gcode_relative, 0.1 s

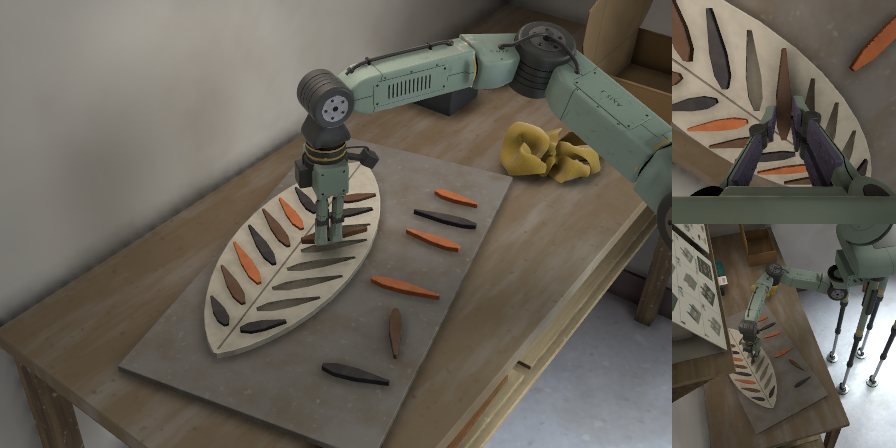R 737 244 65, 0 -1 -100, -86 52 0, 18. Base. Camera -6 1050 917, 53 -59 -61, -74 -67 1

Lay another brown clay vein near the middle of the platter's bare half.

G91 G1 X0.3 Y-0.8 Z-2.7 A0.0 B0.0 C0.0 S13.4
